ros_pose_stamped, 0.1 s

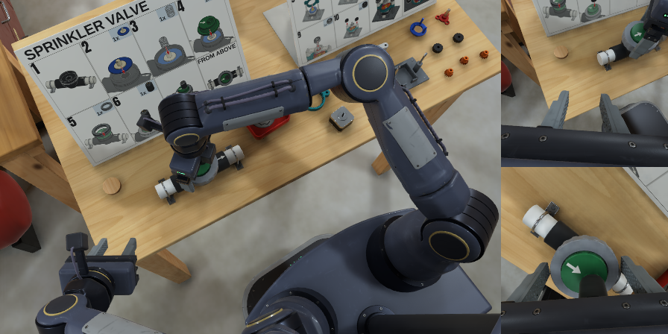R 454 145 68, 0 0 -100, 66 -75 0, 98. L 367 353 151, 52 -32 -79, -53 -85 0, 42. Base. Camera 135 213 936, 28 -18 -94, -54 -84 0
right_pose: {position: {x: 0.4544, y: 0.1446, z: 0.0680}, orientation: {x: -0.936, y: -0.351, z: 0.000, w: 0.000}}
right_gripper: {position: 0.0980}
left_pose: {position: {x: 0.3665, y: 0.3528, z: 0.1511}, orientation: {x: 0.910, y: -0.260, z: 0.310, w: 0.089}}
left_gripper: {position: 0.0421}
base: {forward: 0.0000, left: 0.0000, turn_left: 0.000}

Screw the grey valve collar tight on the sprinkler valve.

right_pose: {position: {x: 0.4538, y: 0.1452, z: 0.0681}, orientation: {x: -0.936, y: -0.351, z: 0.000, w: 0.000}}
right_gripper: {position: 0.0580}
left_pose: {position: {x: 0.3666, y: 0.3529, z: 0.1510}, orientation: {x: 0.910, y: -0.260, z: 0.310, w: 0.089}}
